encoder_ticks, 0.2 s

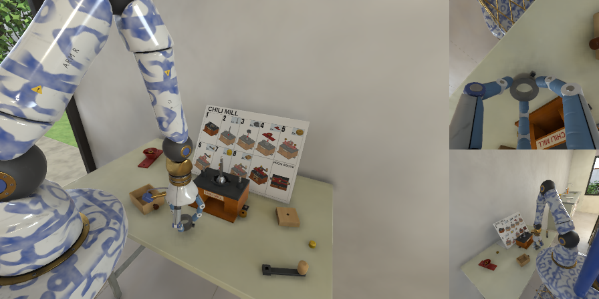R joints 24 32 2 139 -8 9 -37, 337 -110 47, 0 0 -100, 92 39 0, 44, tips 0 -30 146, 26 15 146, -26 15 146. Torso joints 586. Base. Camera 7 -428 530, 77 43 -47, 50 -86 3
2315,2414,2071,3625,1962,2154,1627,44,0,-30,146,26,15,146,-26,15,146,586,0,0,2048

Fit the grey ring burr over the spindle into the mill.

2329,2325,2093,3606,1986,2263,1640,29,0,-15,141,7,5,138,-8,4,138,586,0,0,2048
